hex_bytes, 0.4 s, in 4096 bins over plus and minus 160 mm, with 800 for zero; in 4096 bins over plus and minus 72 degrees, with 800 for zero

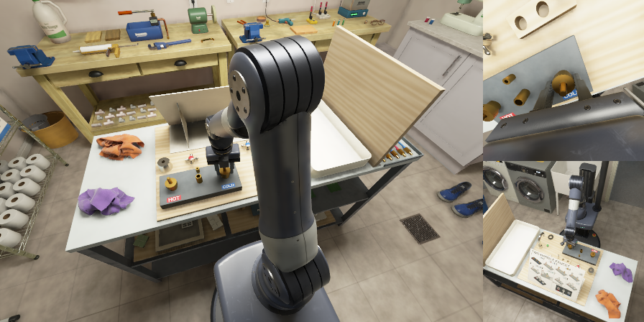R -62 606 432, 0 100 0, 99 0 14, 40. Base. Head -17 52. Camera 682, 0 79 62, 100 0 0

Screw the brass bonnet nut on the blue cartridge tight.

8007FE804800801D43ADB800800800800800
